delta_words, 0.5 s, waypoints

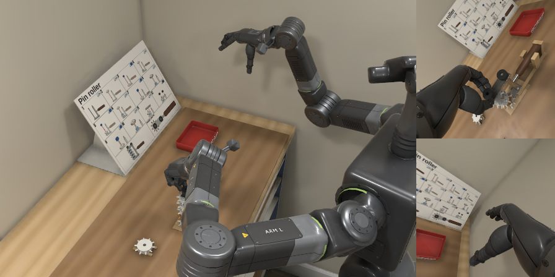R 97 769 1322, -30 92 24, -73 -38 57, 96, tips 15 -12 123, 21 106 124, 4 106 125, -13 107 122, -28 104 102. L -48 940 910, 0 100 -1, 65 0 -76, 19, tips 16 -29 124, 24 -65 125, 6 -63 125, -10 -42 57, -22 -41 51. Base. Camera 1100, 1 64 77, 100 -1 0

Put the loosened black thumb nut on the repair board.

R away 1t500500500i500500500r500500500 L away 1 ccw 54 close 14t501486496i499509498m499507498r500498499l500500499 B500500500
